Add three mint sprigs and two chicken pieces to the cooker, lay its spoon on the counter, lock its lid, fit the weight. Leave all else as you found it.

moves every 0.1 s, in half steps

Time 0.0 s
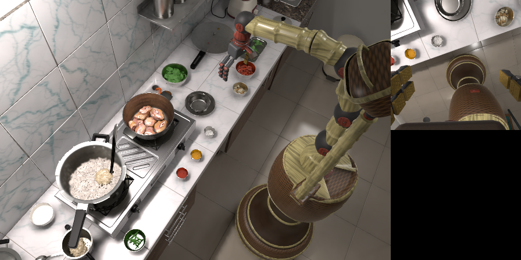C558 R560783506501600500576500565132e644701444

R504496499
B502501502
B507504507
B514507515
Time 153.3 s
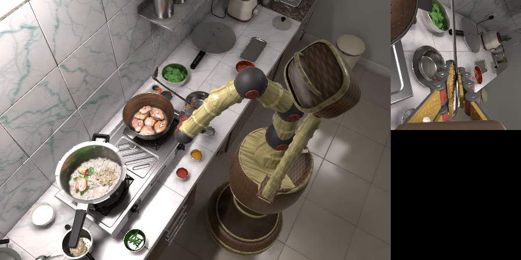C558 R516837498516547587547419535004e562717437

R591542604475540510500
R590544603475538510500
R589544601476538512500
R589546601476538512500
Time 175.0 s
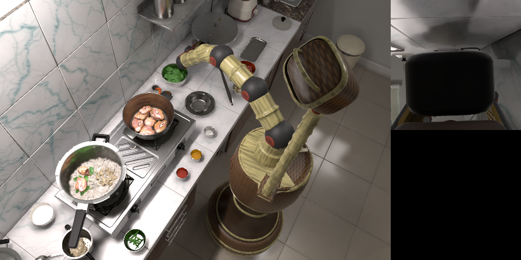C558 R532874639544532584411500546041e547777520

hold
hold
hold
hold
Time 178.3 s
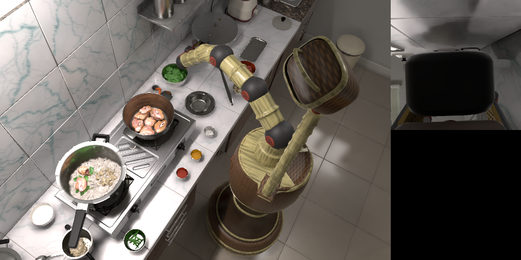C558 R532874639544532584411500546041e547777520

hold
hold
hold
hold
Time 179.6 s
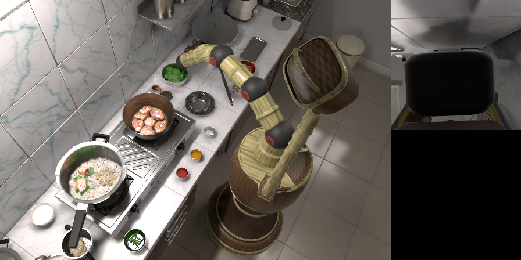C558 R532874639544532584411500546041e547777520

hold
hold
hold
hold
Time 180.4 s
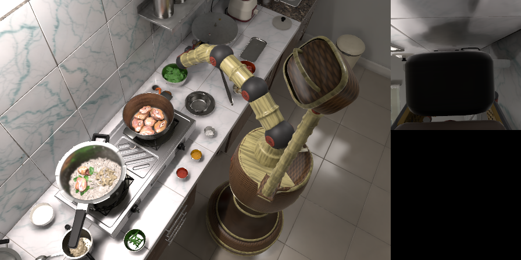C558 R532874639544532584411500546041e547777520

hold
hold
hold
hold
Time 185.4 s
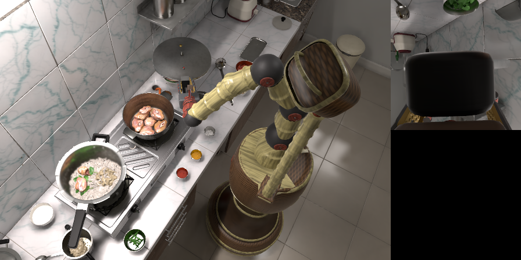C558 R506816513489534594401500488041e575707439

R460474379503482500500
R460476379503482500500
R459476380506482501500
R457478378504482502500
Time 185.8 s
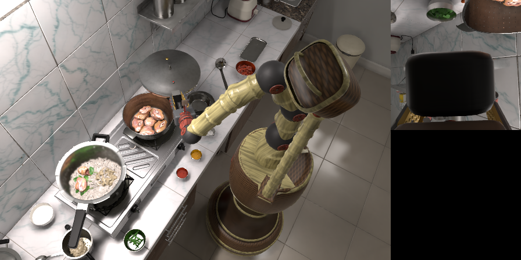C558 R497812487478535591403500476041e578706431

R457480378504482502500
R457480378504482502500
R459482384507482503500
R468484403505484504500
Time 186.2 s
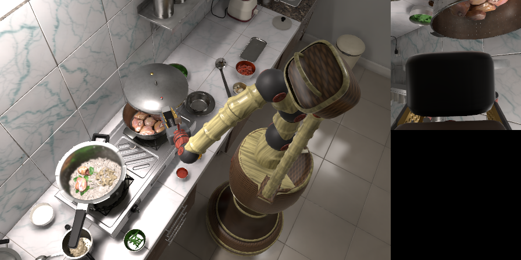C558 R486808458466535587407500463041e576706423

R478486427504488502500
R491488463504494502500
Re472500481
R501494502
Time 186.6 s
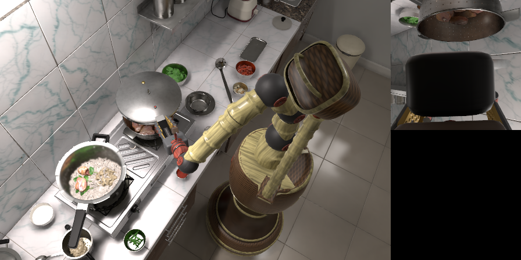C558 R482807448461536585409500458041e576706420

R503496500508500504500
hold
R504494499508500504500
hold
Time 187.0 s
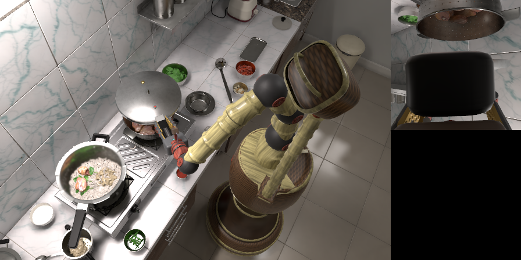C558 R482807448461534585409500458041e575706420

hold
R503494500507500503500 B500502500
B501507500
R502494499508500504500 B501514500
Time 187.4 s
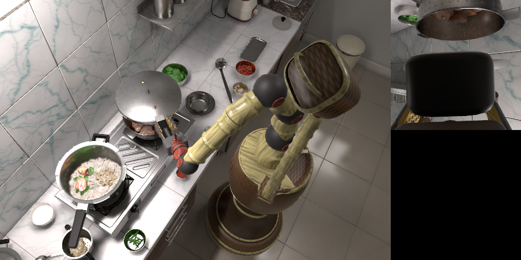C558 R482807448461534585409500458041e573707418

R500494497 B502522500
B502529501
B503535501
B503540500
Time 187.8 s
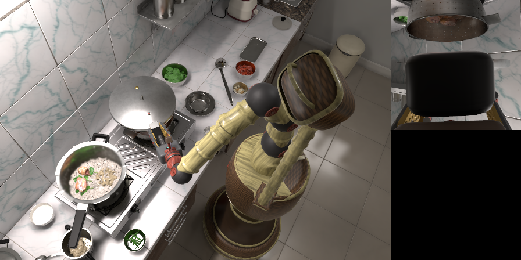C558 R475807437460533586409500458041e567707408

B503546500
B504551501
B504555501
B504557500
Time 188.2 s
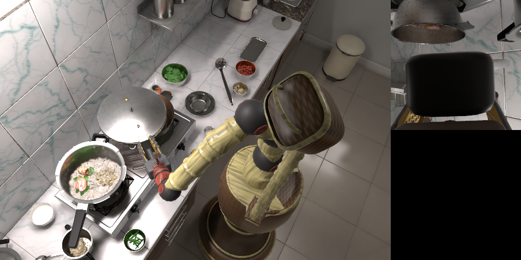C558 R464807420460533586409500458041e556707390

B504560500
B505561501
B505561501
B505561501
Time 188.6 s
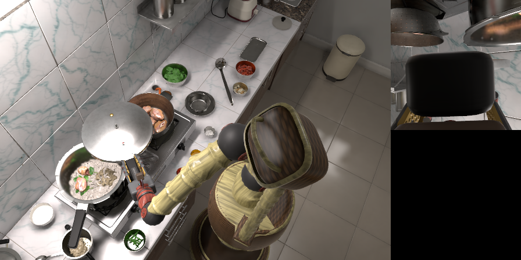C558 R450807398460533585409500458041e542707369

B504559500
B504557500
B504554501
B504550501
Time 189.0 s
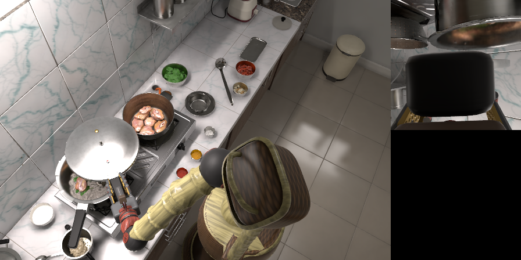C558 R437807377460533585409500458041e530707348

B503544500
B503539500
B502533500
B502527500
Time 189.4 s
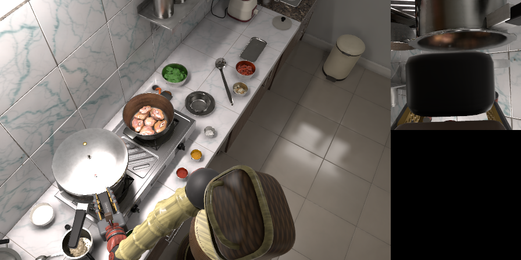C558 R428807363460533585409500458041e521707334

B502520500
B501512501
hold
hold
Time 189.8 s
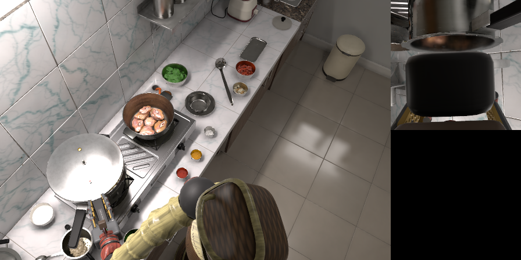C558 R425807357460533585409500458041e518707329

hold
hold
hold
hold
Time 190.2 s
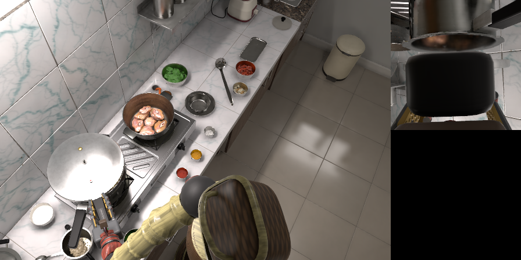C558 R426807358460533585409500458041e518707329

hold
hold
R506494501
R503494500
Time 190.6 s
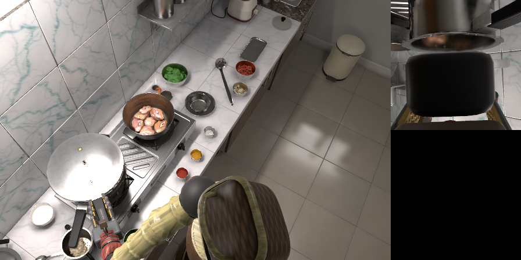C558 R426807358460533585409500458041e518707329

hold
hold
hold
hold
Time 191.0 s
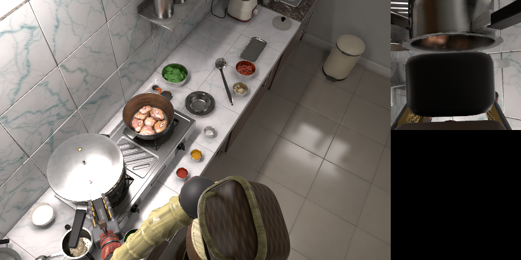C558 R425807357460533585409500458041e518707329

hold
hold
R511512505506500501500
R516530508506498501500
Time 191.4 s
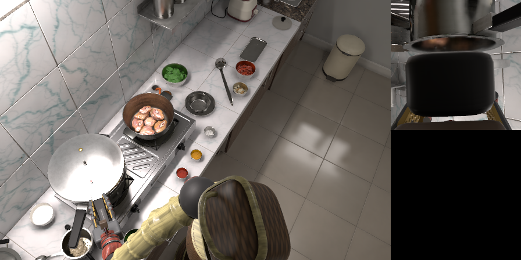C558 R426810358460534585410501457041e517707329

R514534510506498501500
R509522506
R507516503504502502500
R506516501504500502500
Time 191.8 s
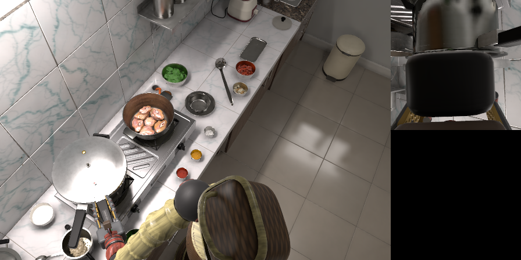C558 R427816359460534585410501457041e514709327

R503516500
R504514502
R503512500
R503512500
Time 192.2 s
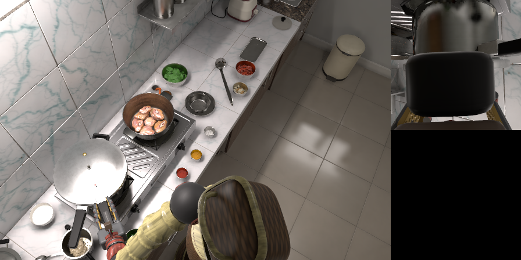C558 R427820359460535585410501457041e512711326

hold
hold
R504494499
hold
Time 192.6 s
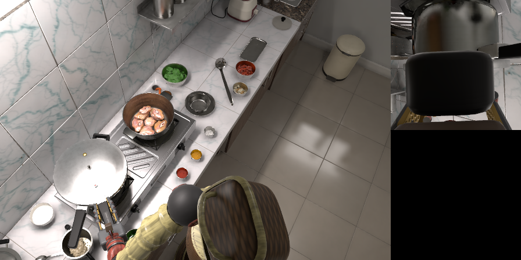C558 R427822359459533585410501457041e510712325

hold
hold
hold
R492492496503508500500
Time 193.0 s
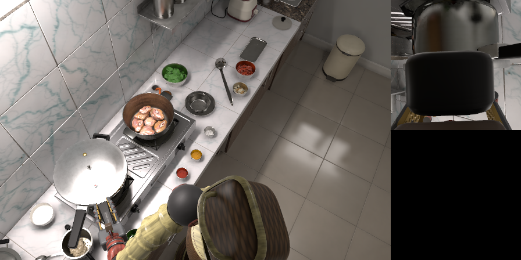C558 R427822359460533585410501457041e510712325

R480490492501516502500
R473490490501522502500
R474492491502520503500
R475492493502518503500
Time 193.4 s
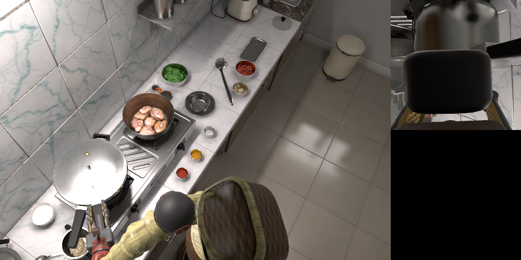C558 R421822356474533590404501472041e502716322

R477490495502518503500
R475490496502520503500
R476494497497520500512
R487494499497514500500
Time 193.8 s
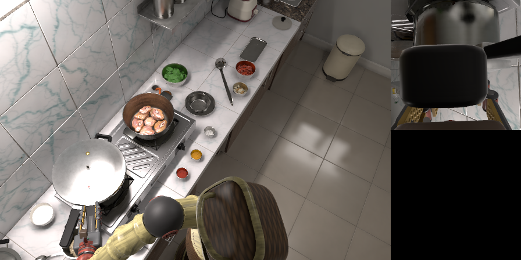C558 R415821355485535592401501483041e494721320

hold
R507496503501502502500
hold
R500500500
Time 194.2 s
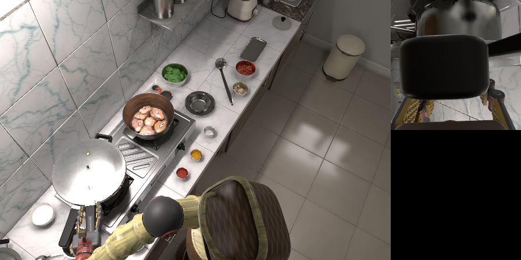C558 R415821355486535593401501485053e493722320

R500498500500500500540
R502486496500500500540
R506474491500500500540
R504474488496500501540
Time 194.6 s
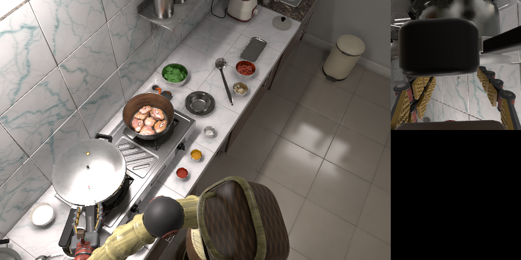C558 R415818354486535593401501485076e494721320

R501482487490502500540
R497488485482504498540
R494492482473506497533
R493494480469508498500
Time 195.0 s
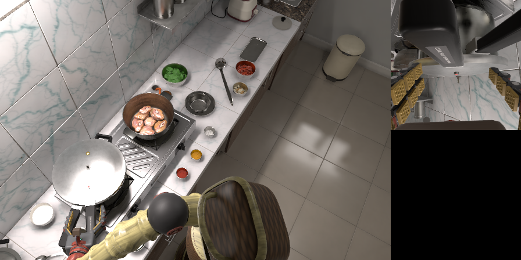C558 R414817350490548587401500488111e497718322

R492496479466510497500
R491498477463510497500
R491498477463508497500
R493500483467506499500
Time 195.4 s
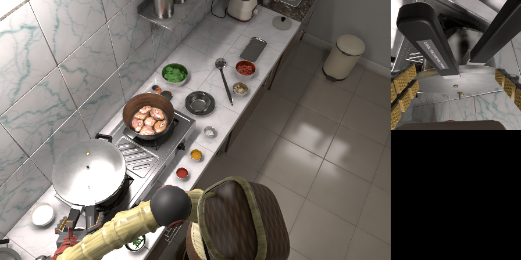C558 R411817345496569572400500495122e498715325

R495504486472506498500
R499518491482504498500
R498534497
R500542500
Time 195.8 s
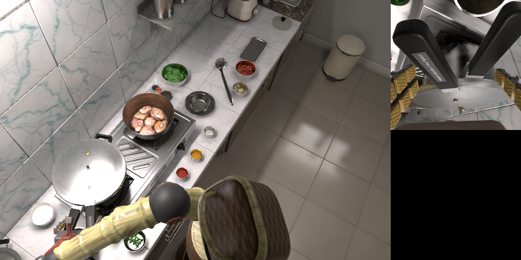C558 R410823344499576565400500498122e497715327

R502544503
R505542507498500501500
R506542508
R510534510499502496460
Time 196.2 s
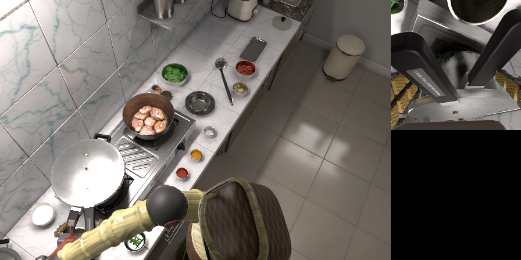C558 R409829343495577564400496497126e495717327

R510524515501502492460
R512516516501502492460
R513514515501504492460
R518514514502506489460
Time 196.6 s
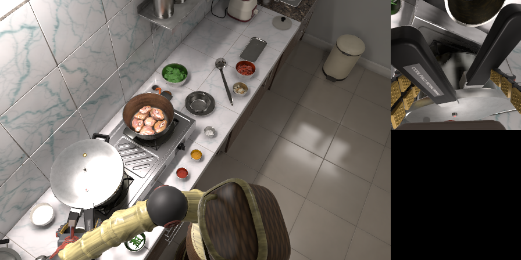C558 R408830343493577564400495495115e496717327

R518516514502506489460
R513516515502506489460
R509514516502506489460
R509514516502506489460
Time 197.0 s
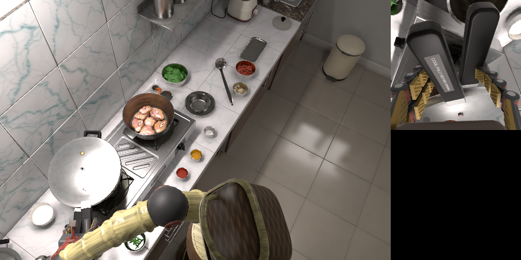C558 R409830343493577564400495495071e495717327

R512514516502506489460
R512514516503506490460
R512512514501504492460
R511512512501504492460
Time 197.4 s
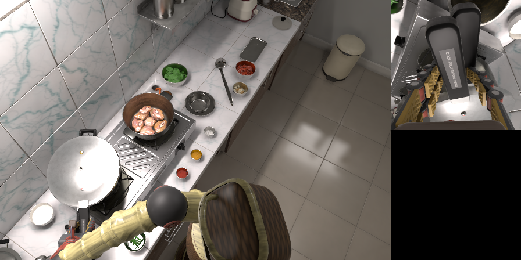C558 R409830343494576564400496495047e495717327

R509514513501506492490
R509516513500508493490
R509516513499508491490
R509514516499510491490
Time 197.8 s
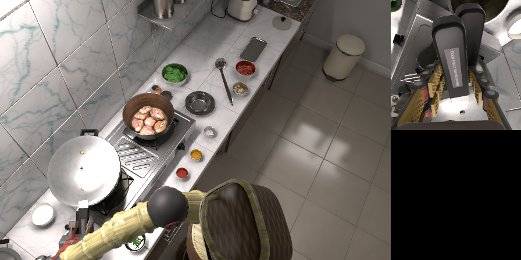C558 R409830343493576565400496493041e495717326

R512516516499510491490
R512516516497510492490
R512516516497510492490
hold
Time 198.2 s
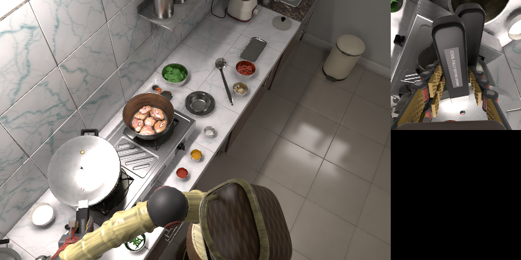C558 R409830343493576565400496494041e495717327

hold
hold
hold
hold
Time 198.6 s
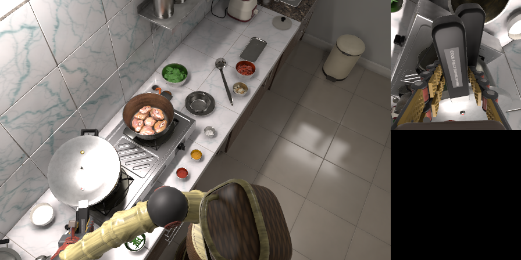C558 R409830343493576565400496494040e495717327

hold
hold
hold
hold
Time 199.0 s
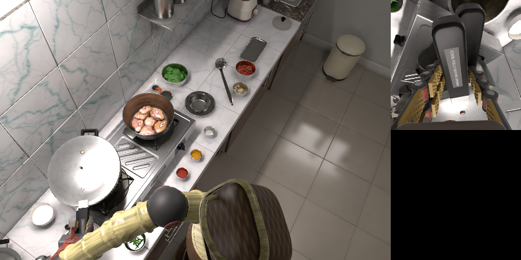C558 R409830343493576565400496494040e495717327

hold
hold
hold
hold
